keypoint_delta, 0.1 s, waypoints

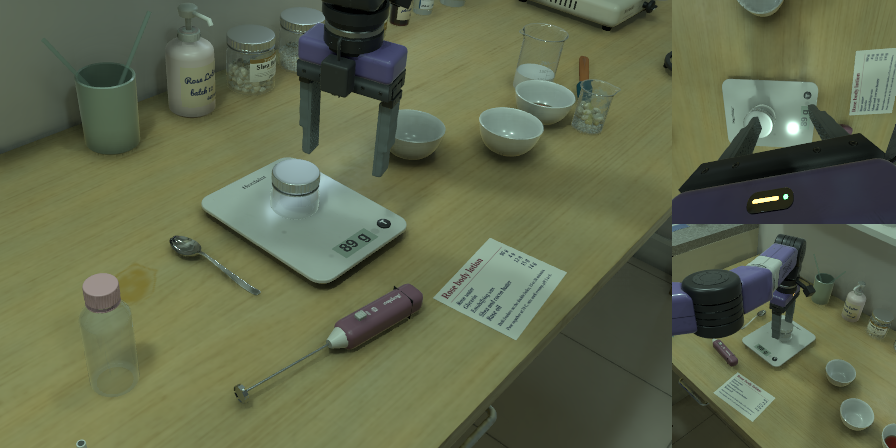R 45 473 771, 2 100 6, 90 1 -44, 81. Camera 1335, 4 60 80, 100 -7 0

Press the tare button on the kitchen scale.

R547520487505500506505500506
